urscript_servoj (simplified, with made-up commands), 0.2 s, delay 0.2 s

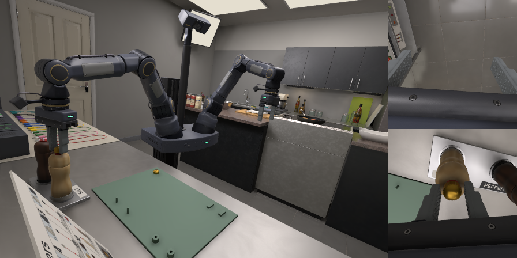R joints 40 38 -45 52 20 79 166, 298 -716 1047, -1 0 -100, -87 -49 1, 32. L joints -14 24 1 83 -20 79 20, 483 166 1140, 0 0 -100, 0 100 0, 110. Torso joints 573. Base. Camera 968 -784 1291, -71 66 -25, 65 75 11
right: servoj([0.7046, 0.6551, -0.7914, 0.9095, 0.3573, 1.3821, 2.8906])
right: rq_move(181)
left: servoj([-0.2519, 0.4225, 0.0175, 1.4563, -0.3513, 1.3722, 0.3573])
left: rq_move(0)
set_torso([0.573])
set_base([0.000, 0.000, 0.0000])

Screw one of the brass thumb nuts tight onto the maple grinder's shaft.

right: servoj([0.7238, 0.6422, -0.7366, 0.9129, 0.3148, 1.3723, 2.6089])
left: servoj([-0.2515, 0.4223, 0.0174, 1.4574, -0.3513, 1.3711, 0.3572])
set_base([0.000, 0.000, -0.0003])
